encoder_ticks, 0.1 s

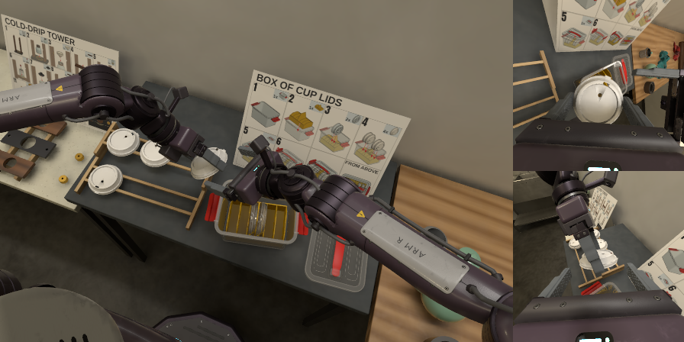R joints 118 42 -126 118 -11 9 -83, 481 41 277, 22 79 -57, 96 -27 -1, 104. L joints 100 58 -99 111 -51 19 -41, 497 100 239, 13 -61 -78, -22 -79 57, 90. Torso joints 748. Base. Camera 150 -119 944, 46 13 -88, 37 -93 6
3391,2530,619,3389,1926,2145,1109,104,3182,2713,925,3310,1465,2263,1587,90,748,0,0,2048

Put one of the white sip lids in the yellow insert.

3386,2522,621,3384,1927,2142,1110,104,3182,2712,925,3310,1465,2263,1586,89,748,0,0,2048
